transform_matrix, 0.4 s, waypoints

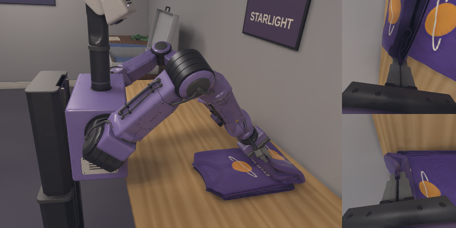R 622 -124 961, 69 7 -72, -72 -7 -70, 8. L 599 101 961, 69 6 -72, -72 -7 -69, 6. Base. Camera 99 -866 1494, 19 89 -42, 98 -19 6
right matrix: 0.098 -0.715 0.692 0.622 -0.995 -0.067 0.072 -0.124 -0.005 -0.695 -0.719 0.961; gripper: 0.008
left matrix: 0.098 -0.718 0.690 0.599 -0.995 -0.073 0.065 0.101 0.004 -0.693 -0.721 0.961; gripper: 0.006
base: 0.000 0.000 0.000

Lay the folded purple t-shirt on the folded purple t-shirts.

right matrix: 0.099 -0.695 0.712 0.532 -0.995 -0.068 0.072 -0.132 -0.002 -0.716 -0.699 0.889; gripper: 0.006
left matrix: 0.097 -0.697 0.710 0.509 -0.995 -0.067 0.071 0.092 -0.002 -0.714 -0.701 0.889; gripper: 0.004
